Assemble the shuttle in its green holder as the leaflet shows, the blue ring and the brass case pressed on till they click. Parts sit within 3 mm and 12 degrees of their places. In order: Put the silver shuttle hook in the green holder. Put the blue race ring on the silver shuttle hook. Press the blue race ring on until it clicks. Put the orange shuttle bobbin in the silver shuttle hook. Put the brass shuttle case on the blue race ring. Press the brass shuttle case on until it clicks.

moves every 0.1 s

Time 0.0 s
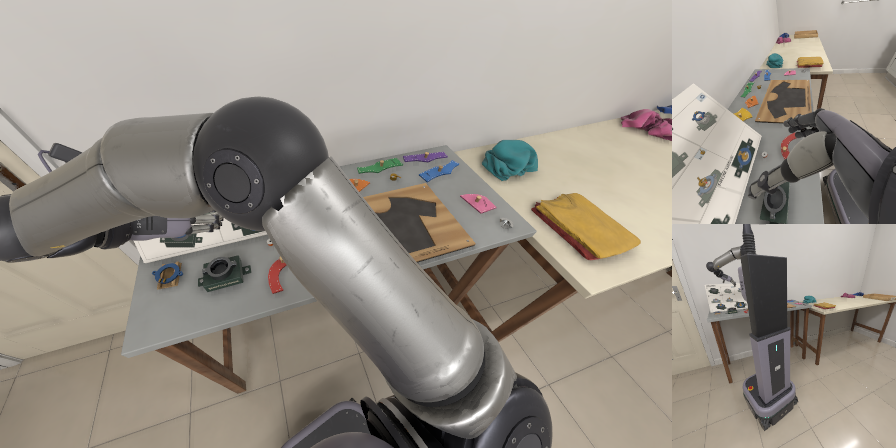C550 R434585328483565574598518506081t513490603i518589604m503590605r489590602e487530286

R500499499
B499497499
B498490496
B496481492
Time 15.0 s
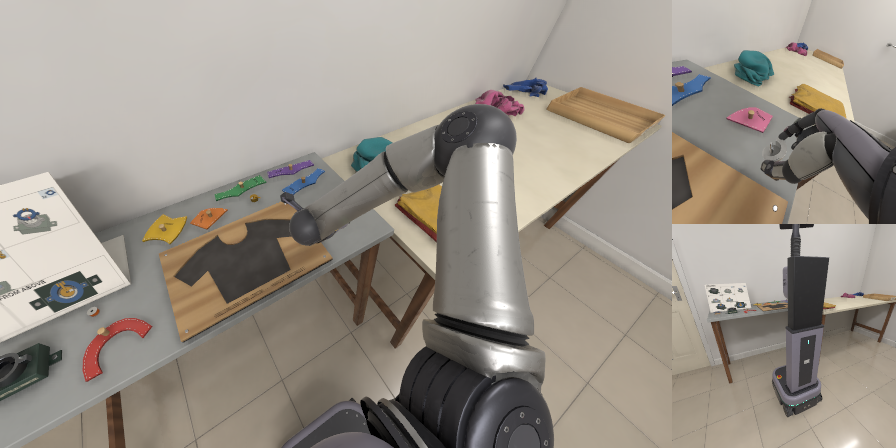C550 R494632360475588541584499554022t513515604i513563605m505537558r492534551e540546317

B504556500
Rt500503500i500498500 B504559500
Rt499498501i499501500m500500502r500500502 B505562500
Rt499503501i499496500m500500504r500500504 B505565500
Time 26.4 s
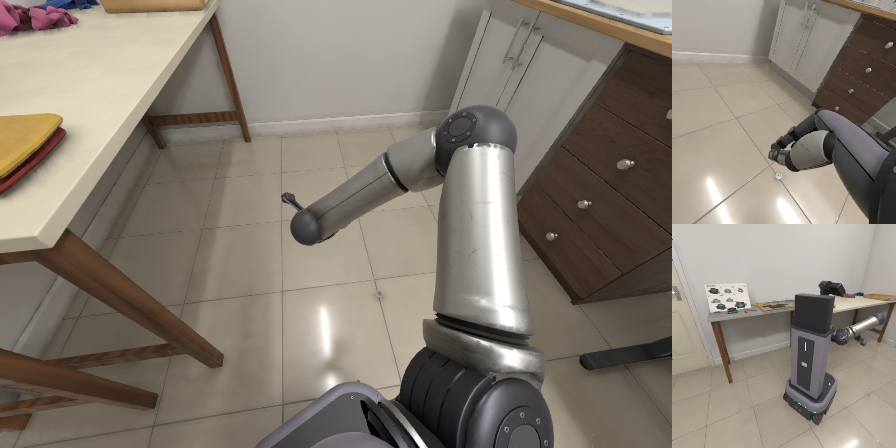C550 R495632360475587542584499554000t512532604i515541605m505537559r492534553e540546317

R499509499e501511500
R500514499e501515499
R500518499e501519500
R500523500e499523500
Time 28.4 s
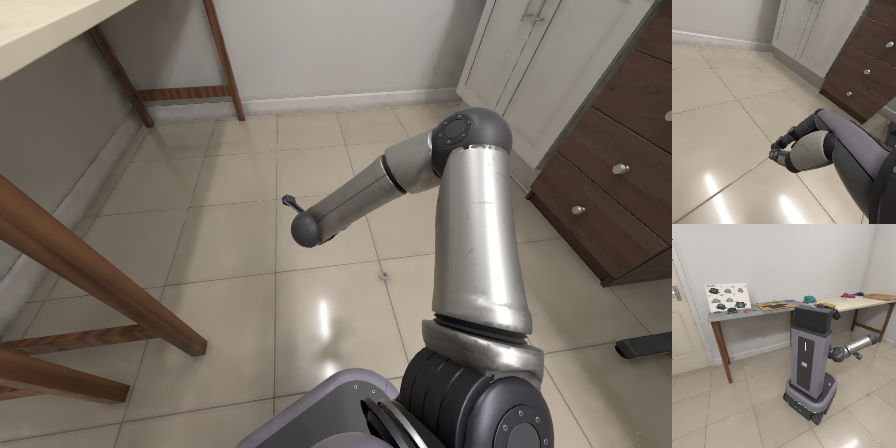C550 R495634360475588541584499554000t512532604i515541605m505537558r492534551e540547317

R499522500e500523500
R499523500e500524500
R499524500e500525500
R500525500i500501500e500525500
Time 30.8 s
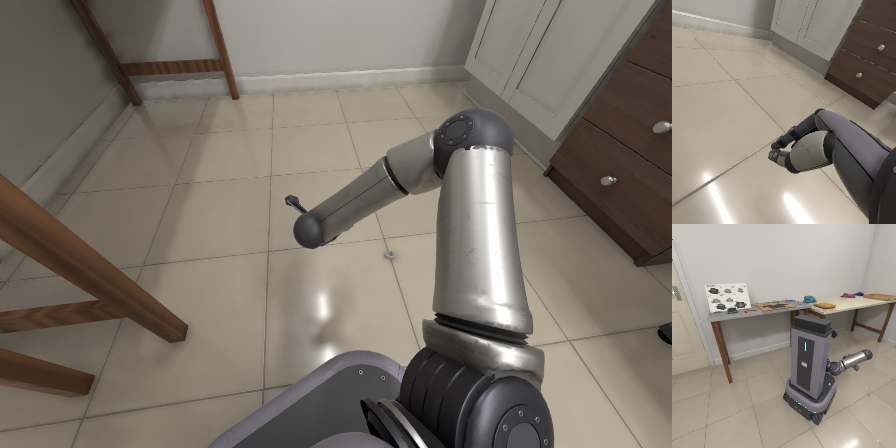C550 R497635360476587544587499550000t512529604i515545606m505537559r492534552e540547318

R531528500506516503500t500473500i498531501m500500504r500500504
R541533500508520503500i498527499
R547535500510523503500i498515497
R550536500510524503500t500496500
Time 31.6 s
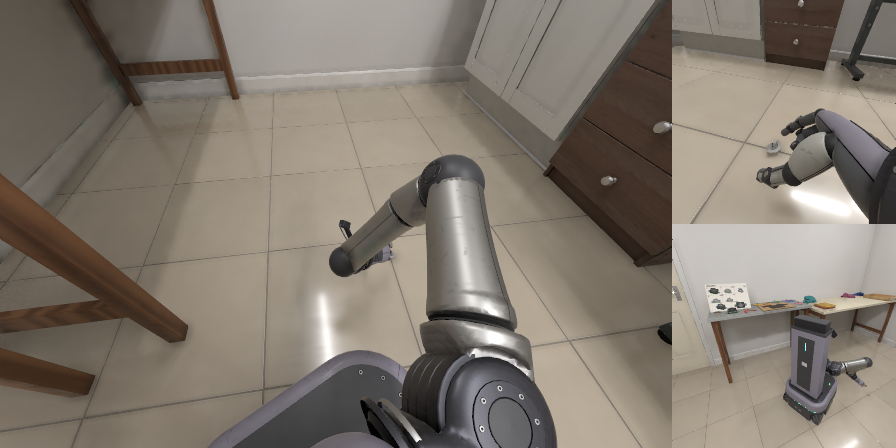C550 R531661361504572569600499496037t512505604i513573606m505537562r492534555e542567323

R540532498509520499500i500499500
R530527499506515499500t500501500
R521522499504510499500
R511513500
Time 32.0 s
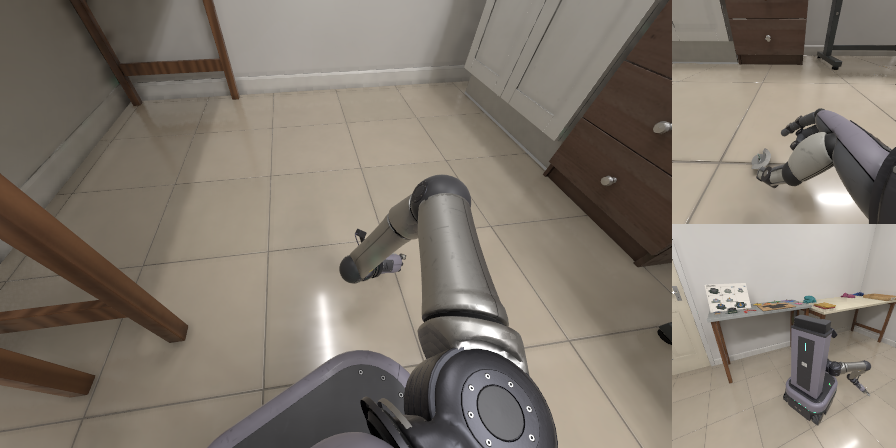C550 R542670360517566573598499478036t513506604i513572606m505537562r492534555e542577323

R504505500501503500500
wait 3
R500499500
hold
R501499501
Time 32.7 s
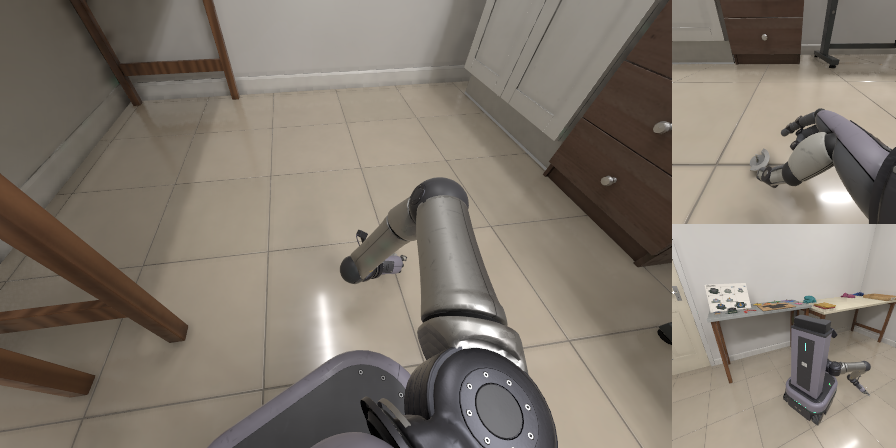C550 R542671360518566573597499477036t513506604i513572606m505537562r492534555e541578323

hold
hold
hold
R502508506t500503500i500497500
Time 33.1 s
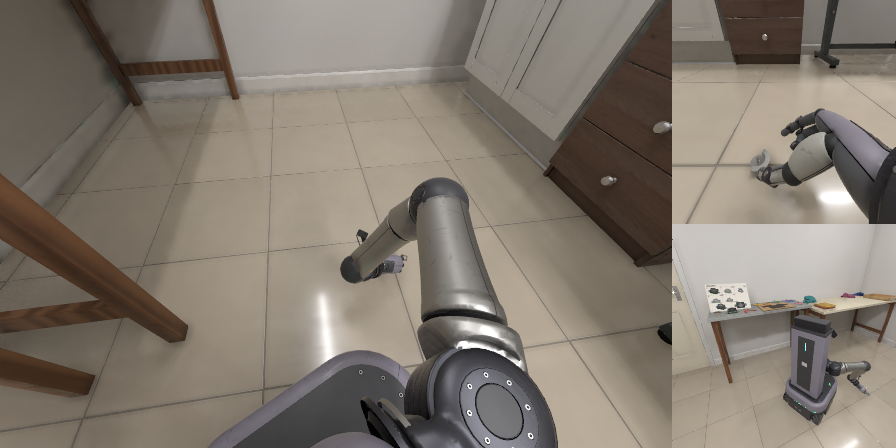C550 R543671361518566573597499477036t513506604i513572606m505537562r492534555e541578323

R504517512t500511500i500491500m500500499r500500499
R505523516501500499500t500502500i500499500m499500500r499500500
R505522517t501513499i501488499m500500499r500500499
R503518513t500497500i500503500m500500501r500500501
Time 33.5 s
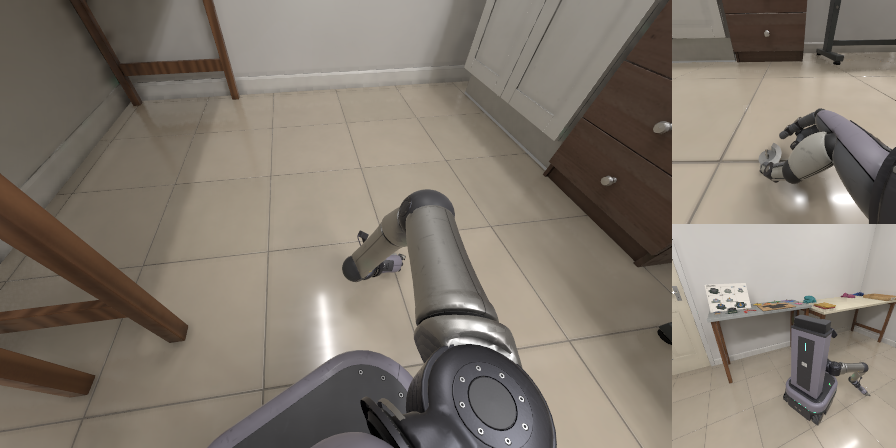C550 R545679366519565573597498476022t513515604i513563606m505537562r492534555e538584323

R502513508t500496500
R501507503
hold
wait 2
Rt500506500i500496499
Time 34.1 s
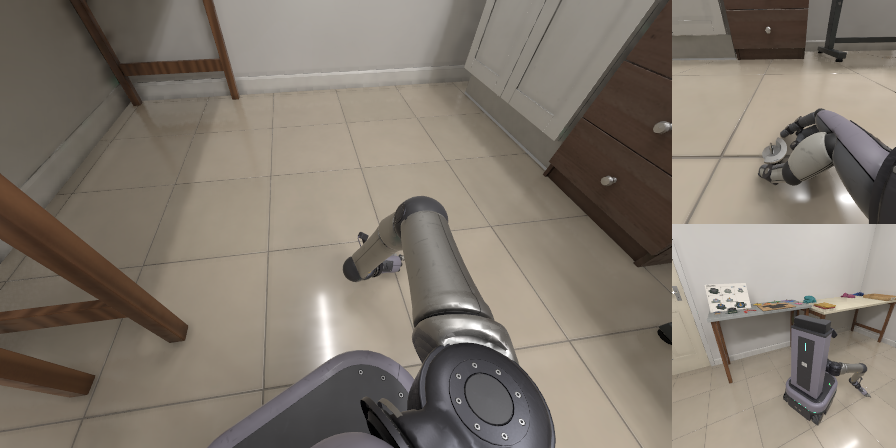C550 R545682368519565573597498477031t513509604i513570606m505537563r492534556e536588323

hold
Ri500495500
Rt500504500i500495500
Rt500504500i500495500
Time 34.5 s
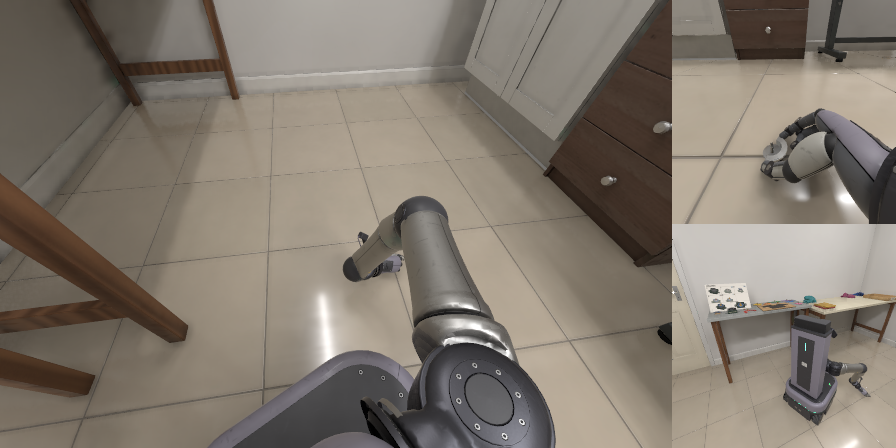C550 R545682368519565573597499477023t513515605i513564605m505537563r492534556e536588323

Rt500499500i500499500
Rt500503500i500497500m500500499r500500499
Rm500500497r500500497
R500497500t500505499i500496499
R499492500500499500500i500496499m500500497
R497484500499497500500r500500498
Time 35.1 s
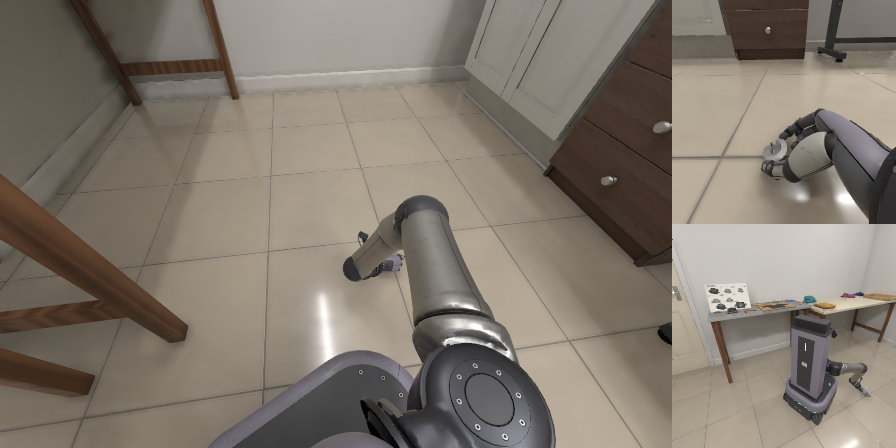C550 R545681368518565573597499477022t512515604i512563605m505537560r492534553e537587323

R494474500497494500500i501496500
R490462500496490501500m500500499
R485451500494486501500
R481444500493483500500e529453493
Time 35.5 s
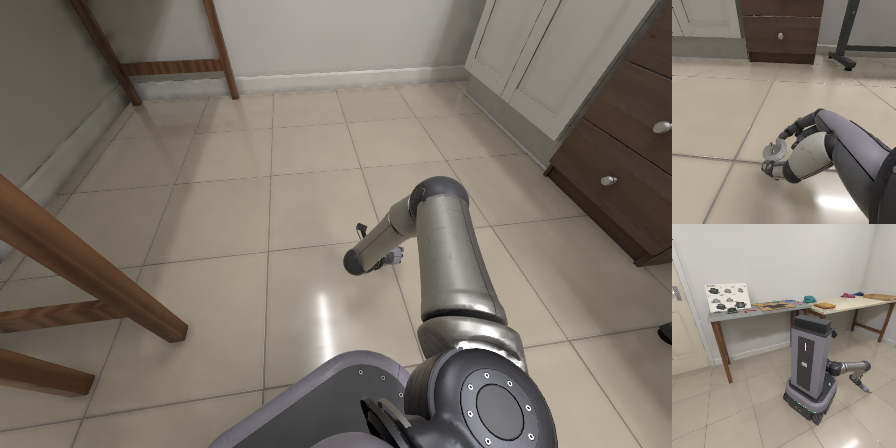C550 R541669368510569572599499488022t512516604i513563605m505537558r492534552e542575323

R479440500491481500500
R477439500491480499500
R476439500491479499500
R476439500491478498500
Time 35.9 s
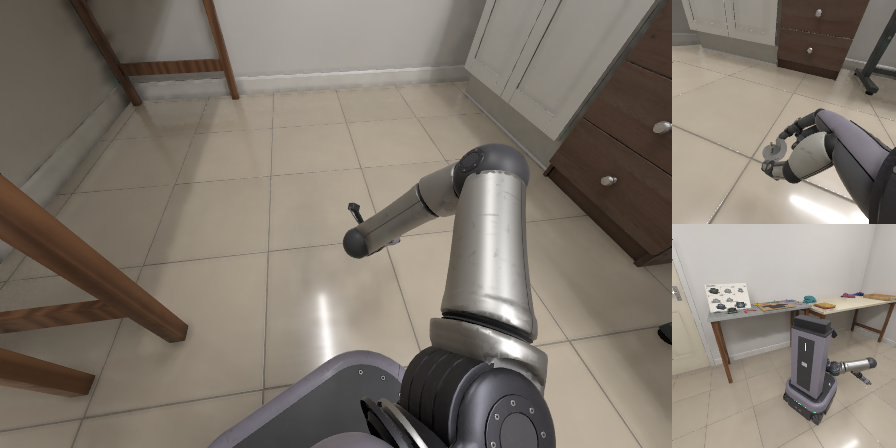C550 R532647368493577564599498513022t512516604i513563605m505537558r492534552e554558318

R476439500491478498500
R475441500491478497500
R476446500492480496500
R479455501493482496500
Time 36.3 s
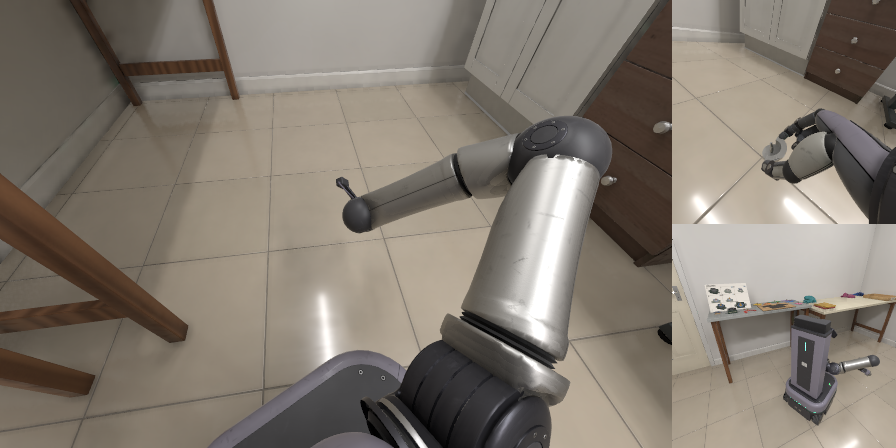C550 R523627367480584551592498539022t512516604i513563605m505537558r492534552e561544309

R483466500494486497500
R488477500496490498500
R494488500
hold
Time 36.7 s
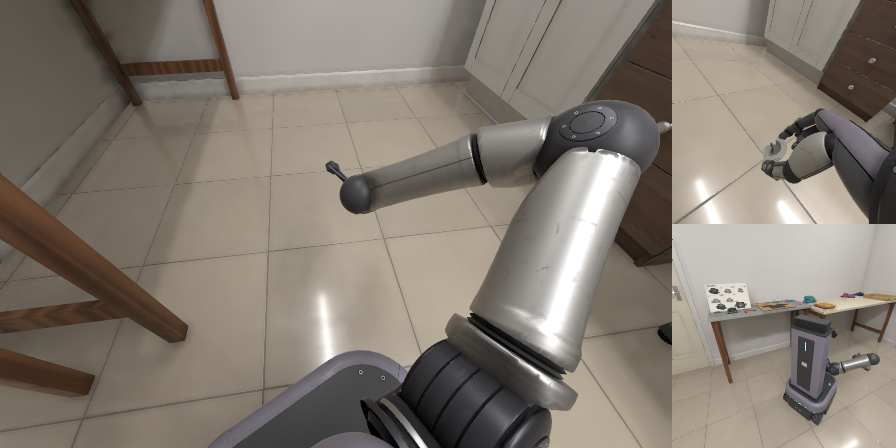C550 R518617367476587543585498552022t512516604i513563605m505537558r492534552e563539305

hold
hold
R500498500
R500496500
R500492500e502495500
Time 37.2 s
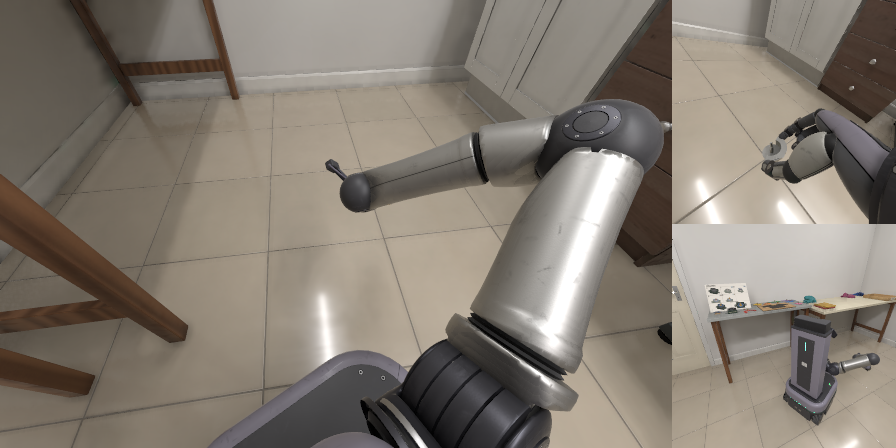C550 R518617367476587543585498552022t512516604i513563605m505537558r492534552e563539304

R500487500t502504500e502489500
R500482500e501483501
R500479500e500479501
R499475500e500476500
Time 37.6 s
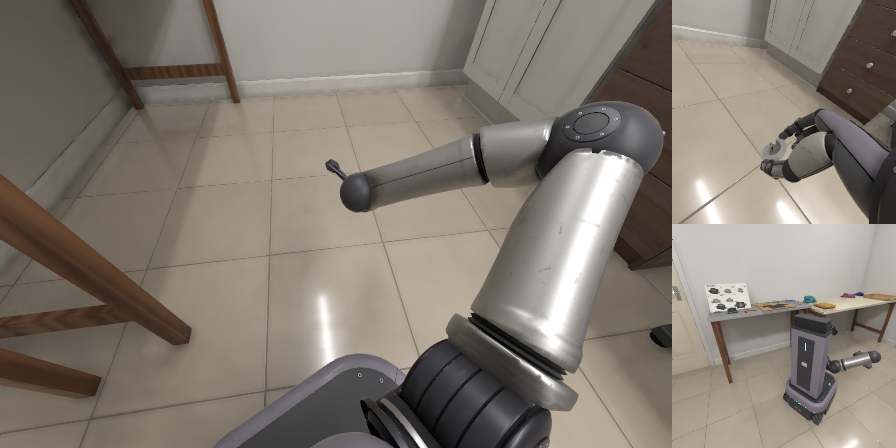C550 R518617367476587543585498552022t514515605i513563605m505537558r492534552e563540304

R499471500e501474498
R500469499t499504499e502474497
R500470499e502474498
R500473500e501474499
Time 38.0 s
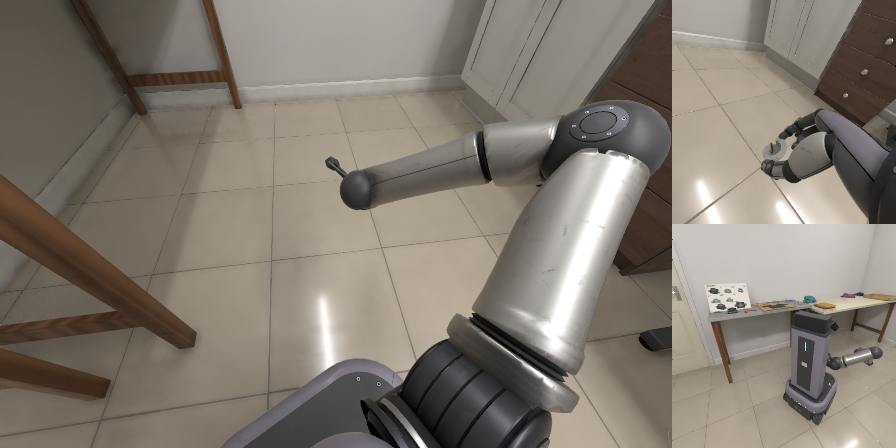C550 R518615367476587543585498552022t513516604i513563605m505537558r492534552e564540304

R499475500e500475500
R500475500e500476500
R500476500e500476500
R500475500e500476500
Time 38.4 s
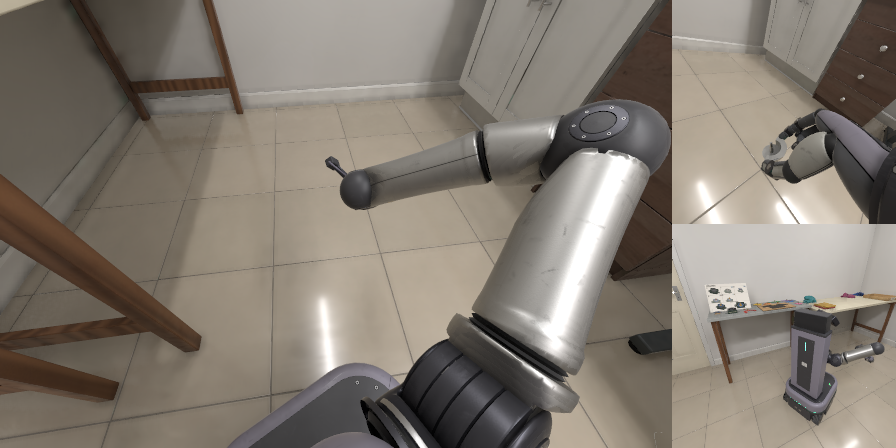C550 R518615367476587543585498552022t513516604i513563605m505537558r492534552e564540304

R499476500e500476500
R499476499e500477500
R500476499e500477500
R500476500e501476500
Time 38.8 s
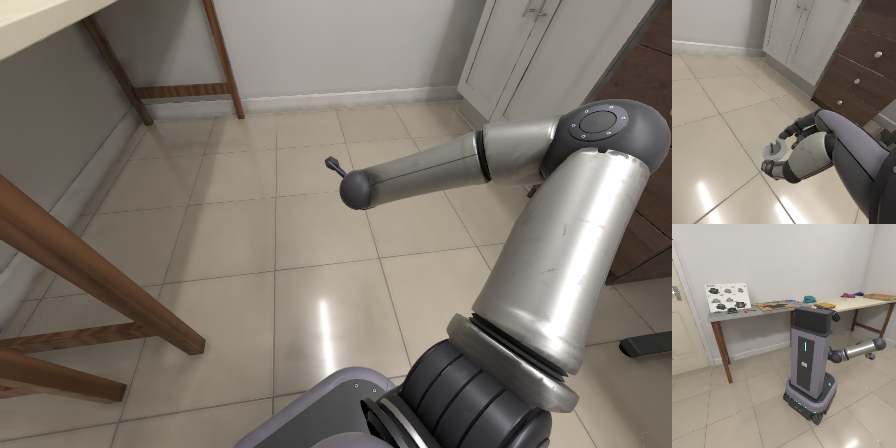C550 R518615367476587543585498552022t513516604i513563605m505537558r492534552e563540304

R500474500e501475500
R500475500e500475500
R499475499e500476500
R499476499e500477500
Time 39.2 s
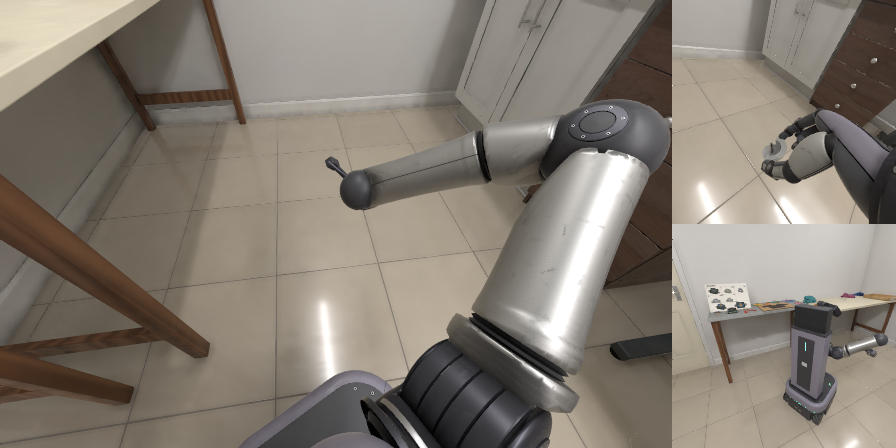C550 R518615367476587543585498552022t513516604i513563605m505537558r492534552e563540304

R499476500e500477500
R500476500e501477500
R500476500e500476500
R500475500e501476500
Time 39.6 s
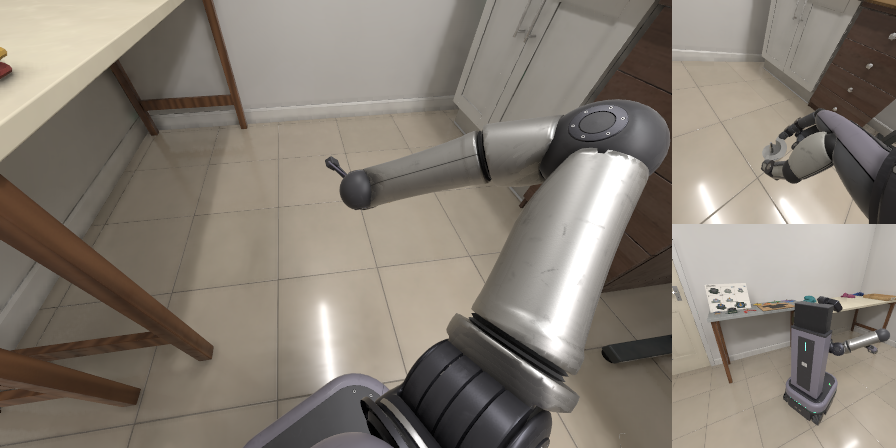C550 R518615367476587543585498552022t513516604i513563605m505537558r492534552e563540304

R500474500e500475500
R500474499e501475500
R500474499e500474500
R499473499e500474500
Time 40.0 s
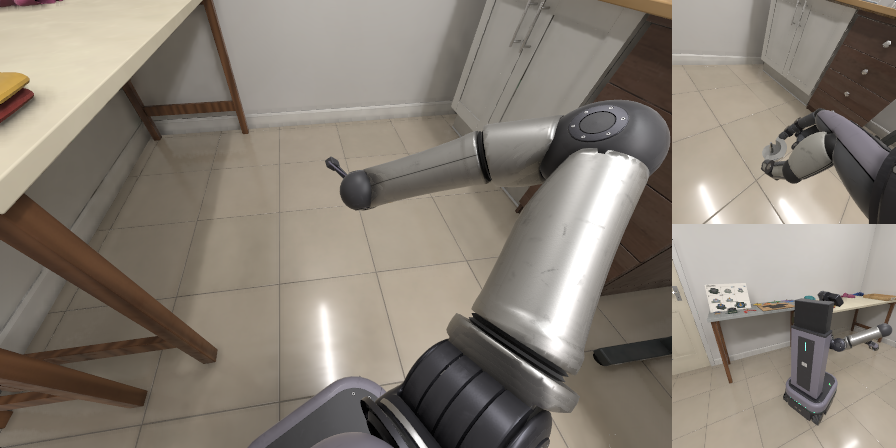C550 R518615367476587543585498552022t513516604i513563605m505537558r492534552e563540304

R499474500e500475500
R499475500e500476500
R500476500e500476500
R500475500e501476500
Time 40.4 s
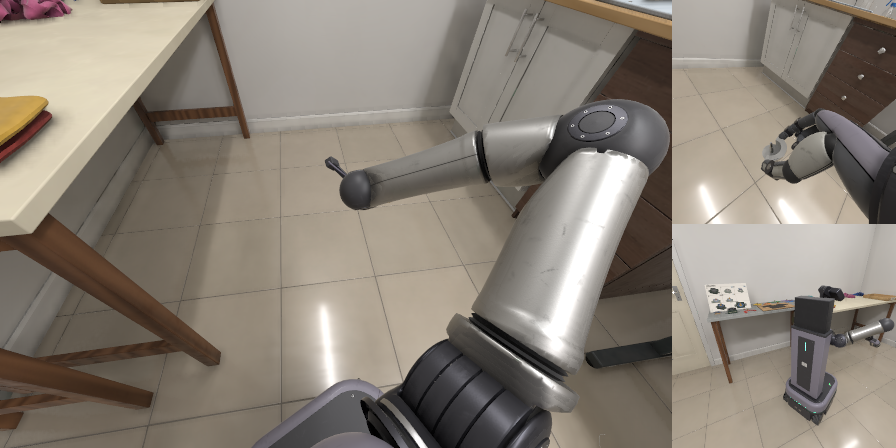C550 R518615367476587543585498552022t513516604i513563605m505537558r492534552e563540304

R500474499e501475500
R499475499e500475500
R499477499e500476500
R499480500e499478502
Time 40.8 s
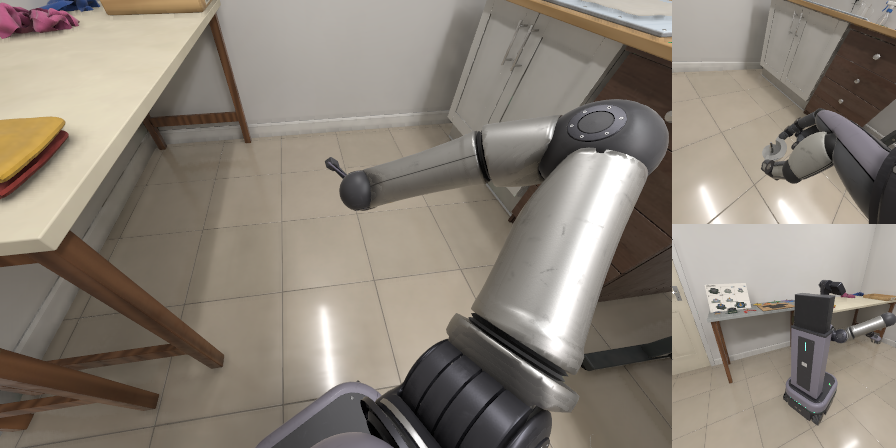C550 R518616367476587543585498552022t513516604i513563605m505537558r492534552e563540304

R500484500e499482502
R500489500e500487502
R500494499
hold
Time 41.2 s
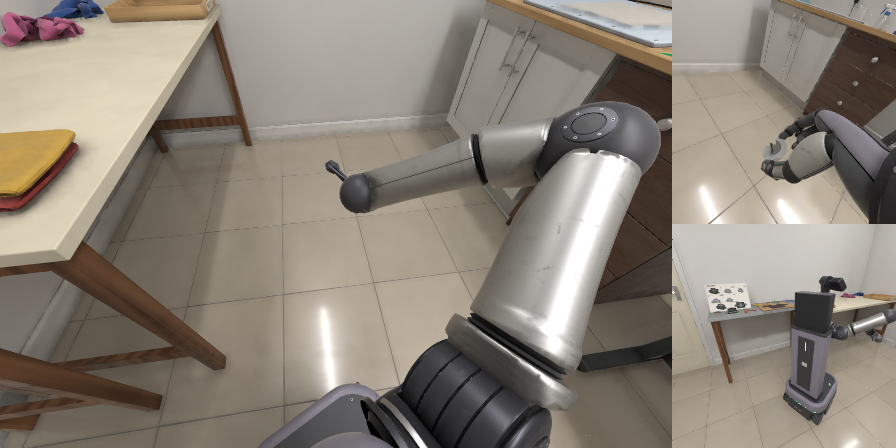C550 R518617367476587543585498552022t513516604i513563605m505537558r492534552e563540305

hold
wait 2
R500496500
R500492500e500493500
R499487500e500488500
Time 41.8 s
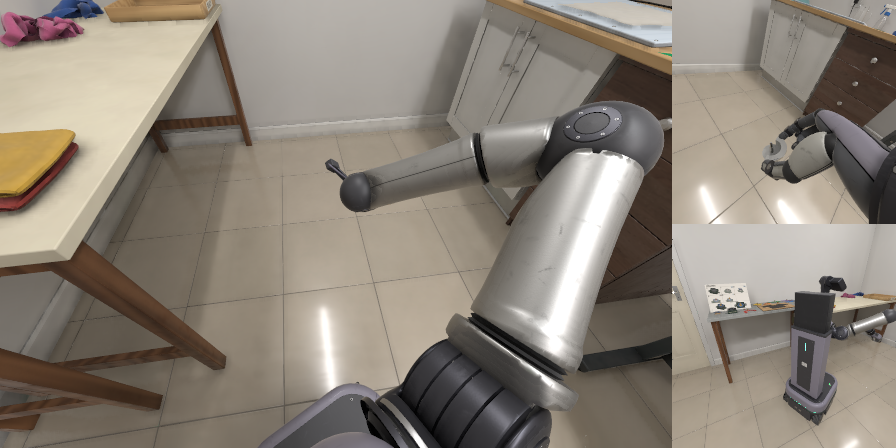C550 R518617367476587543585498552022t513516604i513563605m505537558r492534552e563539304

R499483499e500483501
R499480499e500480500
R500475499e501477499
R500471499e501474498
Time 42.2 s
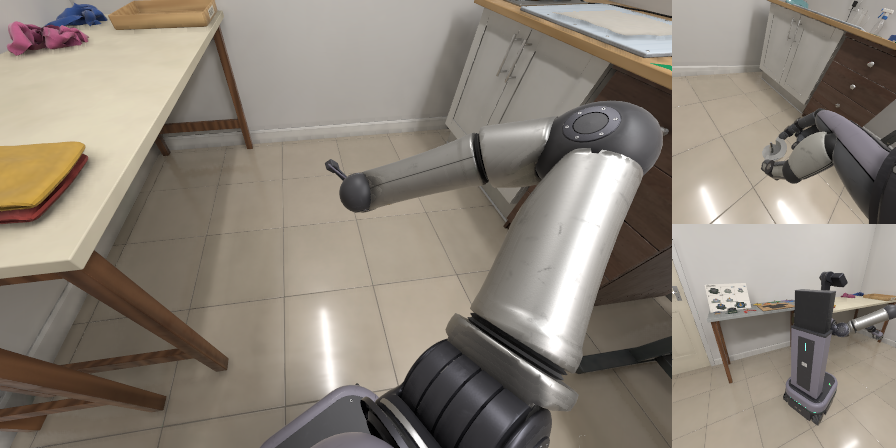C550 R518617367476587543585498552022t513516604i513563605m505537558r492534552e563539304

R500469499e502473497
R499471500e501474498
R499474500e501476499
R499475500e501477500
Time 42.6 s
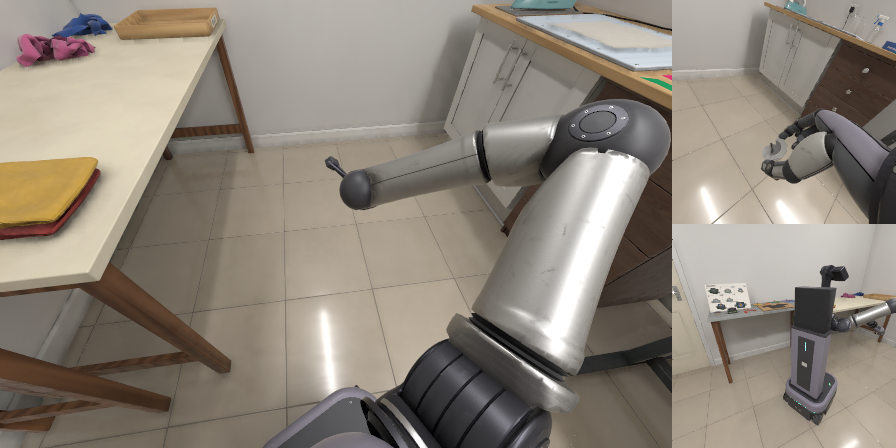C550 R518615367476587543585498552022t513516604i513563605m505537558r492534552e563539304

R500477499e500477500
R500477499e500477500
R500476500e500477500
R499476500e500477500
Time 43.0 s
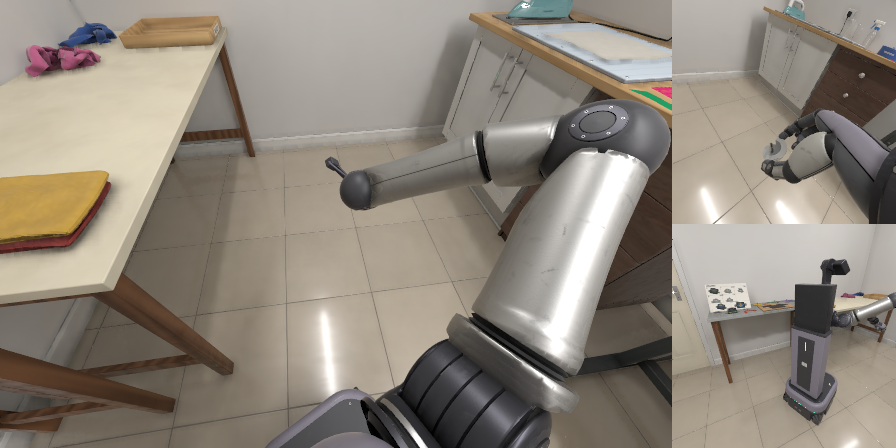C550 R518615367476587543585498552022t513516604i513563605m505537558r492534552e563539304

R499476500e500477500
R499477499e500477500
R500476499e501477500
R500476499e501476500
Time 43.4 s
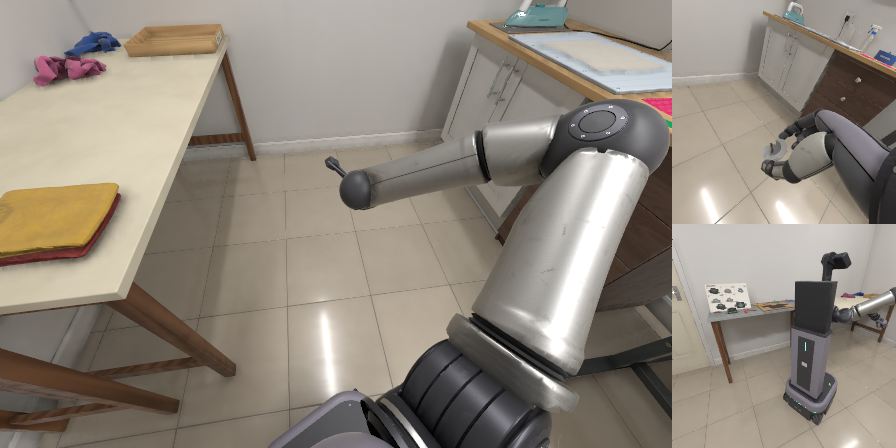C550 R518615367476587543585498552022t513516604i513563605m505537558r492534552e563539304

R500474499e501475500
R499473500e500474500
R499473500e500475500
R499475500e500476500
